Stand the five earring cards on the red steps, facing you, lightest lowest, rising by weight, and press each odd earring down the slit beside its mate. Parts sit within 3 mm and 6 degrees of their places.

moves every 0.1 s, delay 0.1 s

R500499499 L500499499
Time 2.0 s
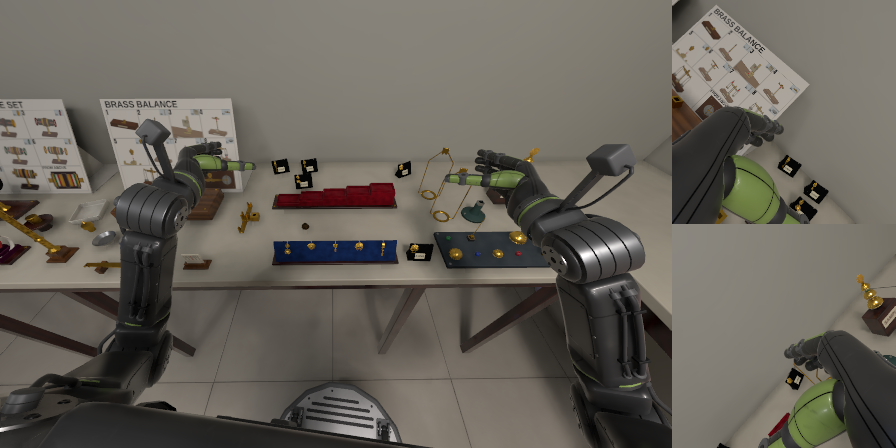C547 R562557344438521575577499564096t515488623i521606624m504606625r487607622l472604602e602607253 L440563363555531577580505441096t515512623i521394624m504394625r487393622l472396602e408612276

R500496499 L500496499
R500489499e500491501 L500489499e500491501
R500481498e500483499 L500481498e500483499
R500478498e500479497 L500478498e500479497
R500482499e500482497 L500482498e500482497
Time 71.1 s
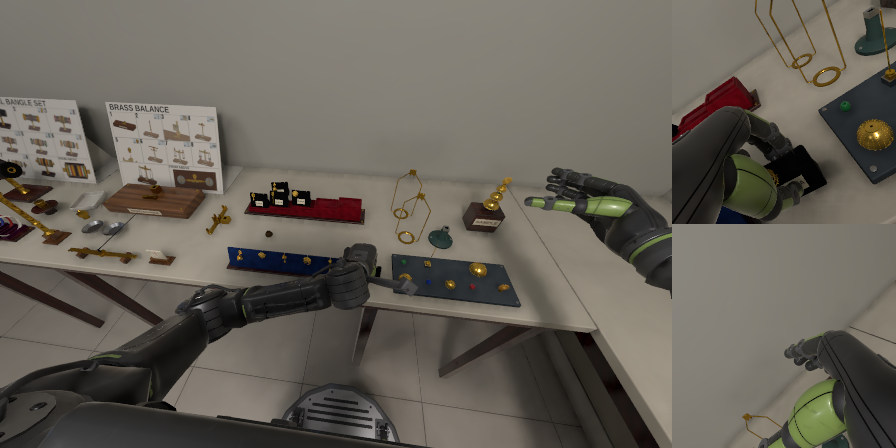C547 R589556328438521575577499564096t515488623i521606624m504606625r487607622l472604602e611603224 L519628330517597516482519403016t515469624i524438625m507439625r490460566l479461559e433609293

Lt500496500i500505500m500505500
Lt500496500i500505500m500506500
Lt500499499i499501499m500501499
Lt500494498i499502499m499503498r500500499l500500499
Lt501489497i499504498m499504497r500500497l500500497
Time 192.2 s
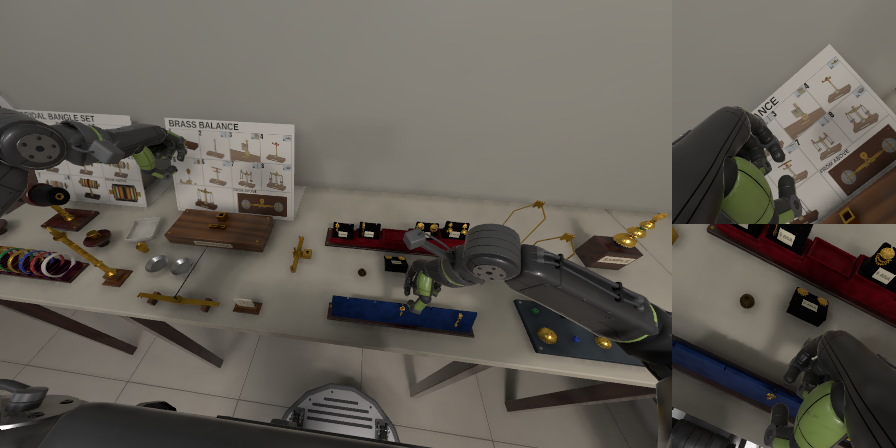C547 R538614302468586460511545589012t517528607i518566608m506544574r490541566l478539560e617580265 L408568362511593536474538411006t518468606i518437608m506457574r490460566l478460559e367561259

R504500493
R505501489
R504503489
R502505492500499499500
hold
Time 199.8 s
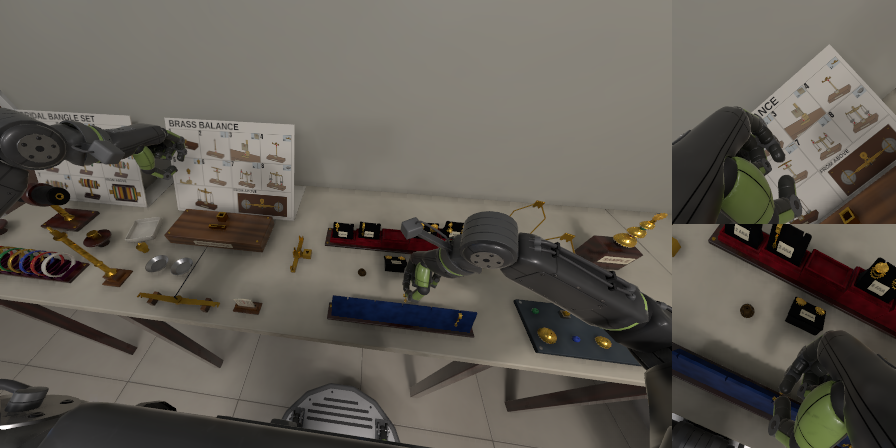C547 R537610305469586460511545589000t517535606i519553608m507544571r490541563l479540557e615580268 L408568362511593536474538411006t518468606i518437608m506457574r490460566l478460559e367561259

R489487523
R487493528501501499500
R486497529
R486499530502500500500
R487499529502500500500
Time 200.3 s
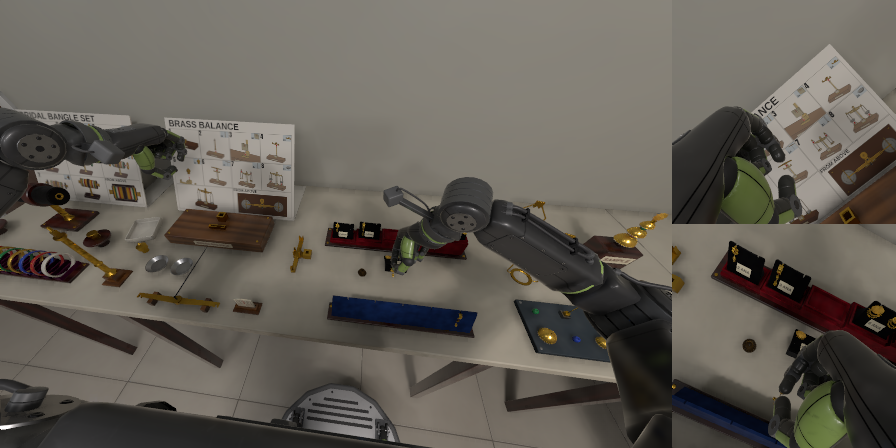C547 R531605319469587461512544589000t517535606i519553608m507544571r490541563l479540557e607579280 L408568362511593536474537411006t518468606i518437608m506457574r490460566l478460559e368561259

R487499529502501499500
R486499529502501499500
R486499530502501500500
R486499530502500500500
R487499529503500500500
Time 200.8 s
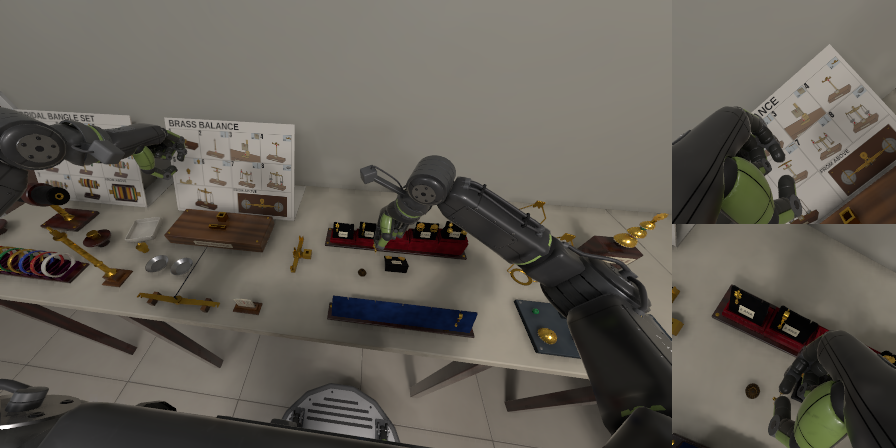C547 R523605336469588463513542590000t517535606i519553608m507544571r490541563l479540557e596578289 L408568362511593536474538411006t518468606i518437608m506457574r490460566l478460559e368561259

R487499529
R487499529502501500500
R486499530502501499500e477490515
R486499529502501499500
R487499529
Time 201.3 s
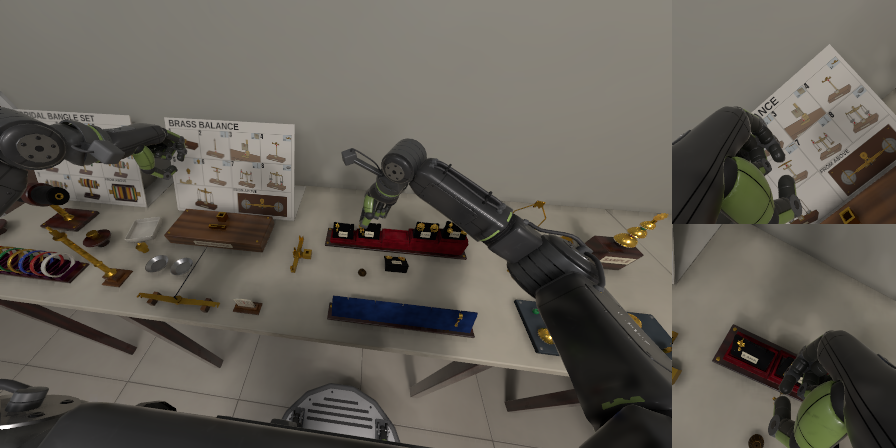C547 R515605354470589466514540591000t517535606i519553608m507544571r490541563l479540557e581573299 L408568362511593536474538411006t518468606i518437608m506457574r490460566l478460559e368561259

R488502526502501500500
R489505523503501499500
R491509516
R494512508
R497512502
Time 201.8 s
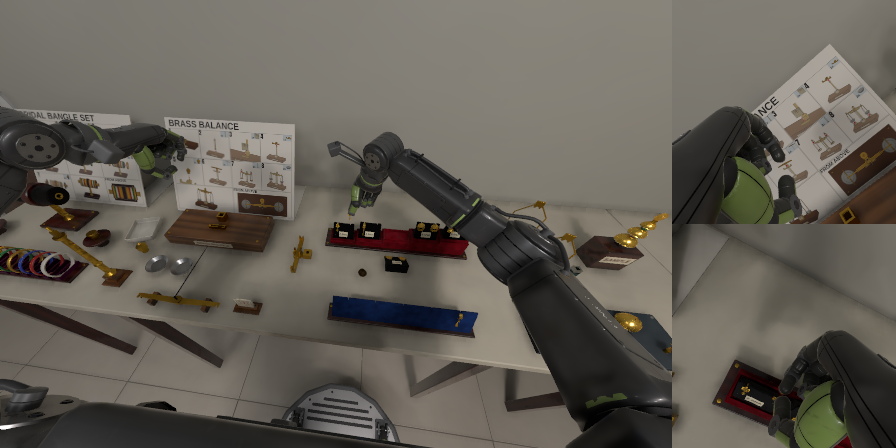C547 R509609365470590468515538591000t517535606i519553608m507544571r490541563l479540557e572572303 L408568362511593536474538411006t518468606i518437608m506457574r490460566l478460559e368560259

R499509498
R500504497
R501501498
hold
hold
R502502497500498503500
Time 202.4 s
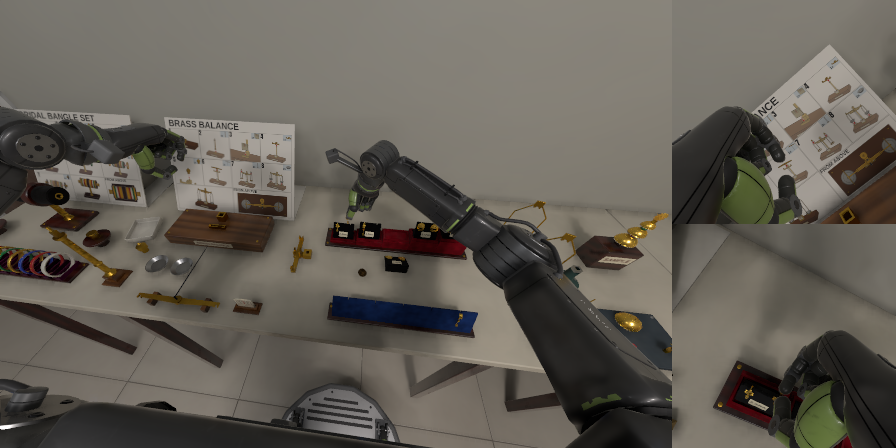C547 R508612365470590468515537592000t517535606i519553608m507544571r490541563l479540557e571574302 L408568362511593536474538411006t518468606i518437608m506457574r490460566l478460559e368560259

R504505496501497505500
R505507495501497505500
R504506495500497505500
R503506497500497505500
R503506499500497504500
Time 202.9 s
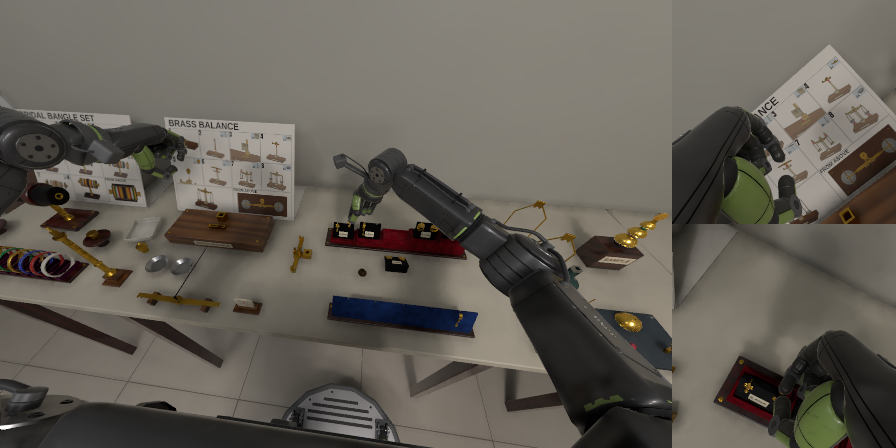C547 R510615364465588467508538592000t517535606i519553608m507544571r490541563l479540557e575577300 L408568362511593536474538411006t518468606i518437608m506457574r490460566l478460559e368561259

R503506500
R502504502
hold
R501499500501500500500
R501499499
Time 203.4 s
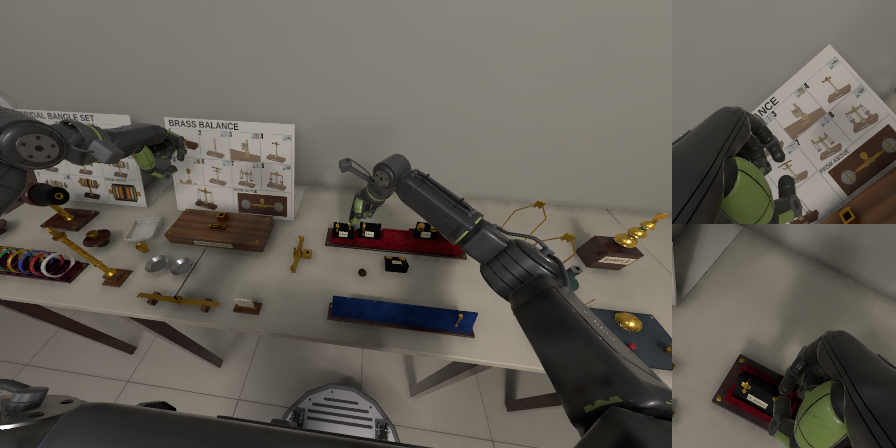C547 R510618364463587466505538592000t517535606i519553608m507544571r490541563l479540557e575579299 L408568362511593536474538411006t518468606i518437608m506457574r490460566l478460559e368561259

hold
hold
hold
R501499500
hold
hold
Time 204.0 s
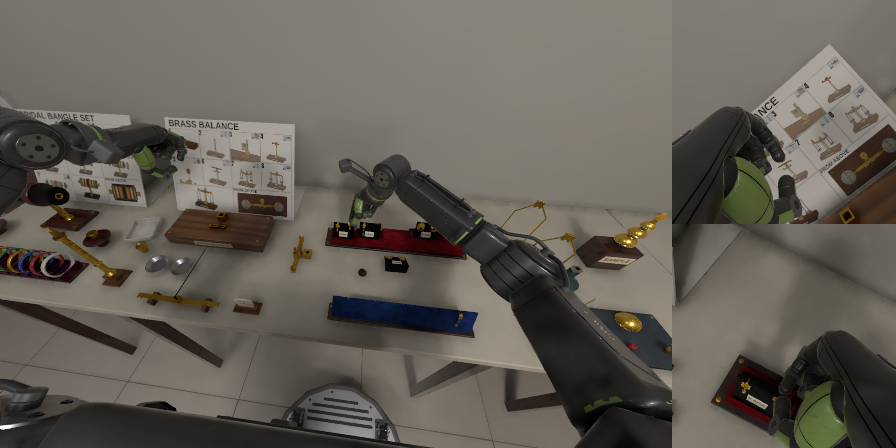C547 R510618365463587467505537593000t517535606i519553608m507544571r490541563l479540557e575579299 L408568362511593536474538411006t518468606i518437608m506457574r490460566l478460559e368561259

R501499499
R501500498
R501501498
R502501498
hold
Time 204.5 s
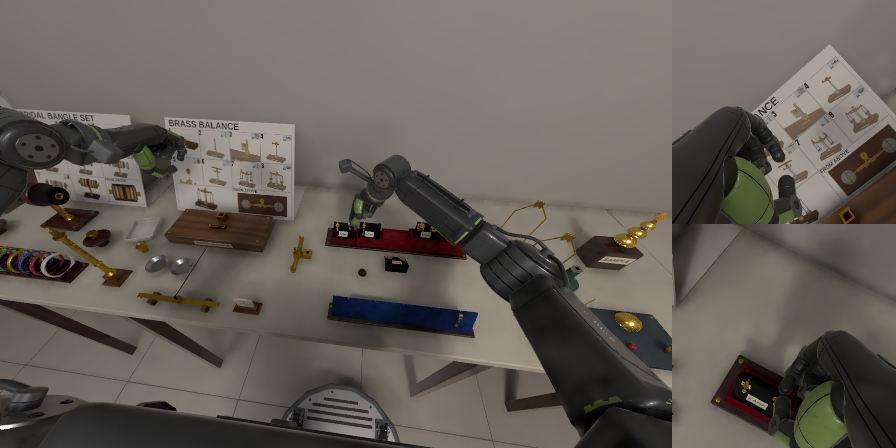C547 R510618364463587467505537593000t517535606i519553608m507544571r490541563l479540557e575580299 L408568362511593536474538411006t518468606i518437608m506457574r490460566l478460559e368561259

R501500499
R501501499
R501501498
R501498499
hold
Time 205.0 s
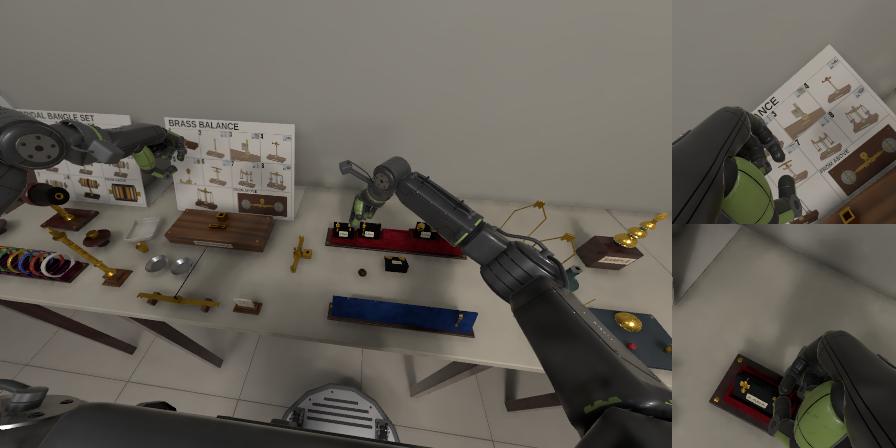C547 R511619364463587467505537593000t517535606i519553608m507544571r490541563l479540557e576580299 L408568362511593536474538411006t518468606i518437608m506457574r490460566l478460559e368561259

hold
hold
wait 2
R501498500
R501496500
R501496500
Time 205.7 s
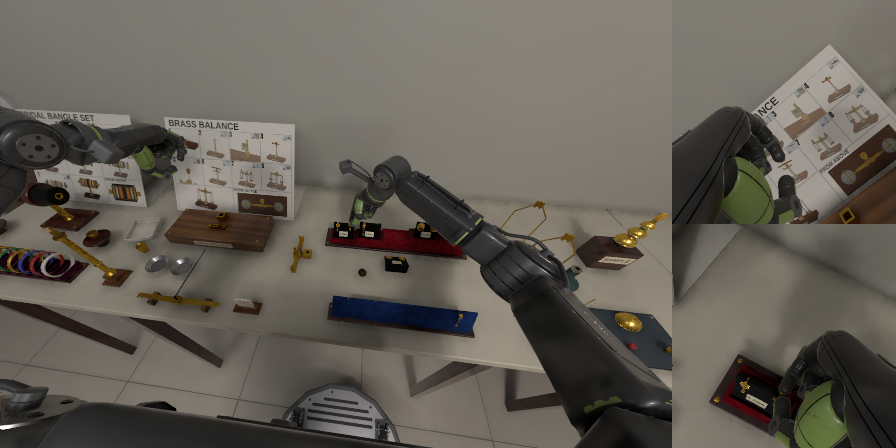C547 R511619365463587467505537593000t517535606i519553608m507544571r490541563l479540557e575580299 L408568362511593536474538411006t518468606i518437608m506457574r490460566l478460559e368561259

hold
hold
hold
R501500499
hold
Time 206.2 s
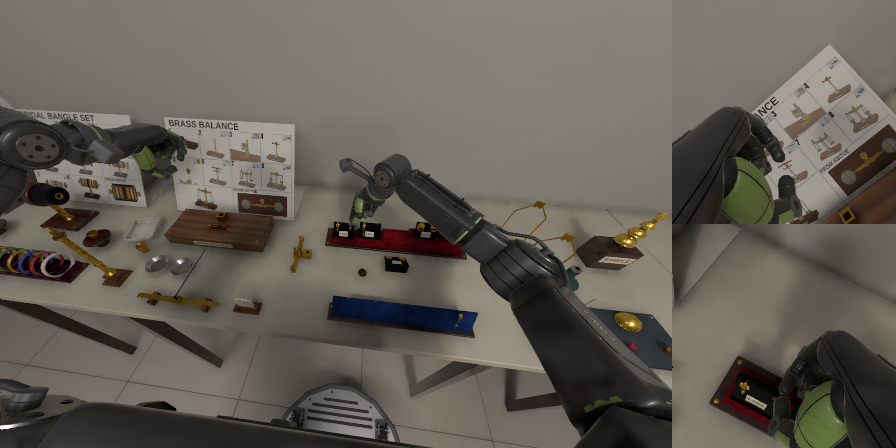C547 R511618365463587467505537593000t517535606i519553608m507544571r490541563l479540557e575579299 L408568362511593536474538411006t518468606i518437608m506457574r490460566l478460559e368561259

R501501498
hold
R501500498
R501500498
R501501498
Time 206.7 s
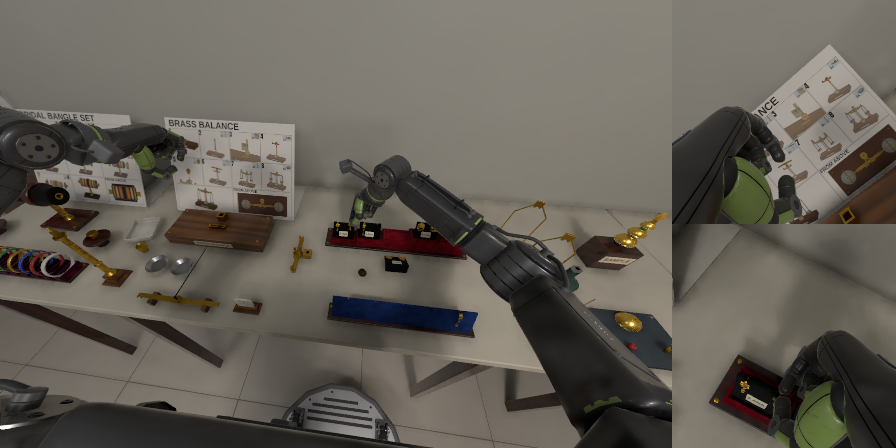C547 R511619365463587467505537593000t517535606i519553608m507544571r490541563l479540557e575580299 L408568362511593536474538411006t518468606i518437608m506457574r490460566l478460559e368561259

hold
R501500498
R501501498
hold
R501500498
